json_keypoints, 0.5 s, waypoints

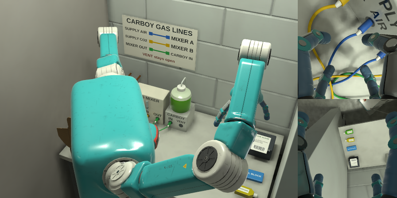R 362 -211 708, 0 0 -100, 0 100 0, 126, tips 0 -73 123, 72 0 123, 0 72 123, -72 0 123. L 64 610 79, 20 39 -90, 41 80 44, 62, tips 0 36 123, 40 0 123, 0 -39 123, -40 0 123. Base. Camera -12 -948 1426, 12 77 -63, 99 -16 -2
{"right": {"points": [362.6, -210.9, 828.3, 362.4, -284.0, 708.3, 362.3, -137.9, 708.3], "thumb": [0.0, -72.6, 123.2], "index": [72.4, 0.0, 123.3], "middle": [0.0, 72.4, 123.3], "ring": [-72.4, 0.0, 123.3]}, "left": {"points": [40.1, 563.4, 186.8, 80.9, 643.2, 97.1, 47.3, 577.4, 60.9], "thumb": [0.0, 36.3, 123.0], "index": [39.7, 0.0, 123.0], "middle": [0.0, -39.4, 123.5], "ring": [-39.5, 0.0, 123.5]}, "base": [0.0, 0.0, 0.000]}

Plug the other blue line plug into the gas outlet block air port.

{"right": {"points": [362.6, -211.1, 828.3, 362.3, -284.1, 708.3, 362.2, -138.0, 708.4]}, "left": {"points": [-2.5, 456.1, 260.4, -3.6, 514.3, 146.4, -2.8, 425.6, 136.1], "thumb": [0.0, 41.8, 122.8], "index": [41.3, 0.0, 122.8], "middle": [0.0, -41.5, 123.5], "ring": [-41.4, 0.0, 123.5]}}
